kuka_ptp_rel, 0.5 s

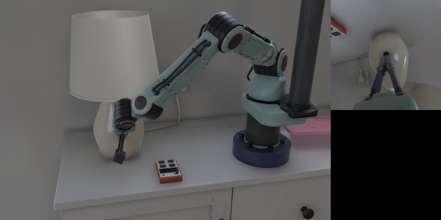R joints -44 62 -29 85 35 53 87, 418 14 116, 3 -77 -64, 100 4 0, 0. Camera 453 848 522, -17 -91 -38, -98 19 -2

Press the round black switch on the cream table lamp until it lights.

PTP_REL {A1 1.14, A2 1.25, A3 0.90, A4 -0.03, A5 -0.44, A6 -1.46, A7 1.00}
